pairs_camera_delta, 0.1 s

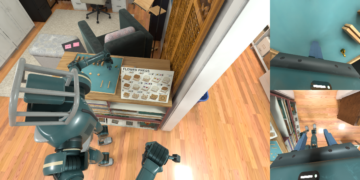R 75 324 635, -1 52 86, 13 85 -51, 58. L -259 -218 1386, -1 52 85, -25 -83 50, 0. Base. Camera 1952, 1 -52 -85

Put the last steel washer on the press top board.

R: position x=+0 y=-1 z=+0 rotation rx=-0.1 ry=+0.0 rz=+0.0 | L: position x=-1 y=+0 z=+1 grip=+12 | base forward=+0 left=+0 turn_left=+0.0
